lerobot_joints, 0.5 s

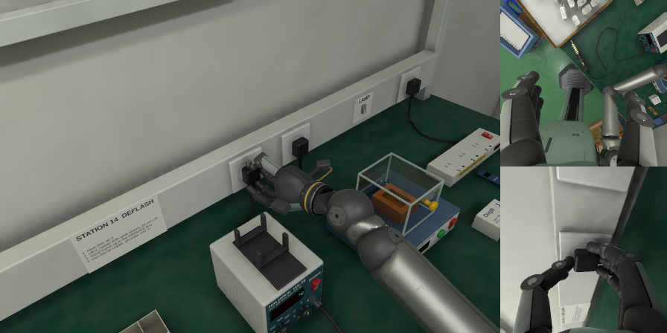R joints 31 0 51 85 -4 -29 147, 669 -674 116, 77 -61 -18, -25 -3 -97, 35, tips 0 -22 142, 23 13 144, 0 31 147, -23 27 146. L joints 160 -14 -136 70 -48 85 -92, 479 -66 463, 0 0 -100, 0 -100 0, 126, tips 0 76 145, 23 -74 147, 0 -74 147, -23 -74 147. Torso joints 620. Camera 558 -70 626, 15 -77 -62, -99 -14 -7
{"right_j1.pos": 30.6, "right_j2.pos": -0.1, "right_j3.pos": 51.4, "right_j4.pos": 85.2, "right_j5.pos": -4.1, "right_j6.pos": -28.6, "right_j7.pos": 147.0, "right_grip.pos": 28, "right_thumb_x.pos": 0.0, "right_thumb_y.pos": -21.8, "right_thumb_z.pos": 142.3, "right_index_x.pos": 23.0, "right_index_y.pos": 13.2, "right_index_z.pos": 143.8, "right_middle_x.pos": 0.0, "right_middle_y.pos": 30.6, "right_middle_z.pos": 146.8, "right_ring_x.pos": -23.0, "right_ring_y.pos": 26.6, "right_ring_z.pos": 146.3, "left_j1.pos": 160.2, "left_j2.pos": -14.1, "left_j3.pos": -136.0, "left_j4.pos": 69.9, "left_j5.pos": -47.9, "left_j6.pos": 84.6, "left_j7.pos": -92.1, "left_grip.pos": 100, "left_thumb_x.pos": 0.0, "left_thumb_y.pos": 75.7, "left_thumb_z.pos": 144.9, "left_index_x.pos": 23.0, "left_index_y.pos": -74.1, "left_index_z.pos": 146.5, "left_middle_x.pos": 0.0, "left_middle_y.pos": -74.1, "left_middle_z.pos": 146.5, "left_ring_x.pos": -23.0, "left_ring_y.pos": -74.1, "left_ring_z.pos": 146.5, "t1.pos": 620.2}

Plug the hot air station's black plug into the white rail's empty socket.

{"right_j1.pos": 30.2, "right_j2.pos": -0.8, "right_j3.pos": 51.7, "right_j4.pos": 86.9, "right_j5.pos": -4.9, "right_j6.pos": -29.7, "right_j7.pos": 147.5, "right_grip.pos": 16, "right_thumb_x.pos": 0.0, "right_thumb_y.pos": -4.1, "right_thumb_z.pos": 136.6, "right_index_x.pos": 23.0, "right_index_y.pos": 13.6, "right_index_z.pos": 143.9, "right_middle_x.pos": 0.0, "right_middle_y.pos": 12.3, "right_middle_z.pos": 142.7, "right_ring_x.pos": -23.0, "right_ring_y.pos": 12.6, "right_ring_z.pos": 143.1, "left_j1.pos": 160.5, "left_j2.pos": -13.8, "left_j3.pos": -135.7, "left_j4.pos": 70.4, "left_j5.pos": -48.1, "left_j6.pos": 84.4, "left_j7.pos": -92.1, "left_grip.pos": 100, "left_thumb_x.pos": 0.0, "left_thumb_y.pos": 75.7, "left_thumb_z.pos": 144.9, "left_index_x.pos": 23.0, "left_index_y.pos": -74.1, "left_index_z.pos": 146.5, "left_middle_x.pos": 0.0, "left_middle_y.pos": -74.1, "left_middle_z.pos": 146.5, "left_ring_x.pos": -23.0, "left_ring_y.pos": -74.1, "left_ring_z.pos": 146.5, "t1.pos": 620.1}
